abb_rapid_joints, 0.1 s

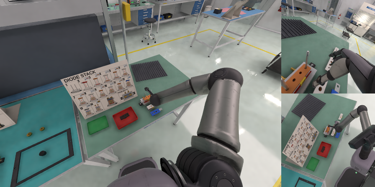R joints 114 48 28 115 41 69 -6, 495 -275 72, 44 9 -89, 20 -98 0, 60, tips 13 -11 103, 12 88 104, 5 36 62, -9 34 55. Torso joints 806. Base. Head -18 52. Camera 122 -25 672, 58 -19 -79, -31 -95 0
MoveAbsJ [113.6,48.2,28.3,115.4,40.6,68.8,-6.0], vmax, fine, tool0;
g_MoveTo 60.4;
Set_thumb [12.8,-10.7,103.2];
Set_index [12.4,88.1,104.1];
Set_middle [4.7,36.4,62.3];
Set_ring [-8.6,34.0,55.2];
Set_torso [806.4];
Set_base [0.0,0.0,0.0];
Set_head [-18.0,52.0];

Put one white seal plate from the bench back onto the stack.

MoveAbsJ [118.5,56.8,21.9,111.7,36.3,61.4,-12.5], vmax, fine, tool0;
g_MoveTo 60.2;
Set_thumb [12.8,-10.7,103.4];
Set_index [12.4,88.7,104.2];
Set_middle [4.7,36.4,62.4];
Set_ring [-8.6,34.0,55.3];
Set_head [-18.0,51.9];
